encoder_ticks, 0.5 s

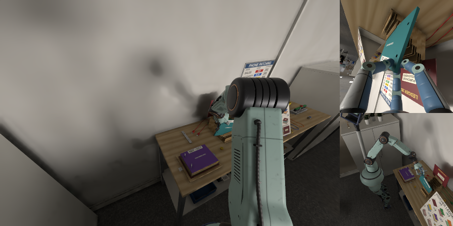R joints 33 30 99 -66 26 19, 486 -445 220, 22 -66 -72, 98 15 16, 1, tips 0 -14 146, 5 4 146, -4 4 146. Torso joints 318. Base. Camera 49 174 738, 75 -33 -57, -40 -91 0
2424,2391,3172,1296,2345,2261,1,0,-14,146,5,4,146,-4,4,146,318,0,0,2048

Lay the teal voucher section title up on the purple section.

2468,2352,3040,1938,2510,1674,40,0,16,125,-29,-16,110,31,-17,109,318,0,0,2048
